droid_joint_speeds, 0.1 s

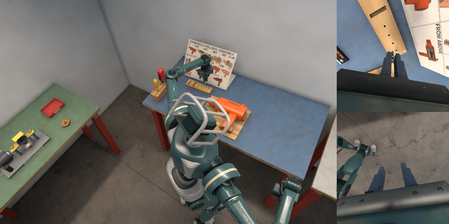R joints 72 95 -68 129 -86 92 2, 302 -389 157, 0 0 -100, 52 -85 0, 38. L joints 102 74 -111 68 -83 83 75, 449 577 117, 1 0 -100, 99 -14 1, 8. Torso joints 429. Base. Camera -237 -529 1471, 18 58 -80, 89 -44 -12

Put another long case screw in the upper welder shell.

[0.00, -0.01, 0.00, -0.01, 0.00, 0.00, 0.00, 0.66, 0.25, 0.05, 0.16, 0.56, -0.10, 0.38, -0.13, 1.00, 0.000, 0.000, 0.000, 0.00]
